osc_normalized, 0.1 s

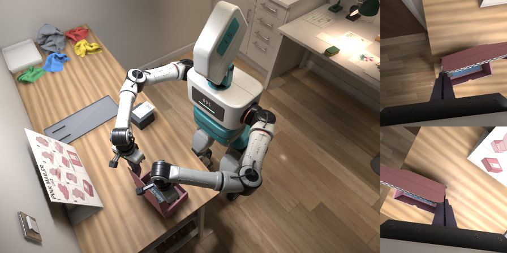R 556 -42 181, 1 0 -100, 28 -96 0, 2. L 541 167 180, 0 0 -100, -14 -99 0, 2. Base. Camera 688 494 1157, -39 -44 -81, -73 69 -3

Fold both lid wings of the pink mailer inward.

[-0.022, 0.018, -0.007, 0.006, -0.036, -0.129, 0.99, -0.014, -0.023, -0.007, -0.002, -0.044, 0.120, 1.00, 0.000, 0.000, 0.000]
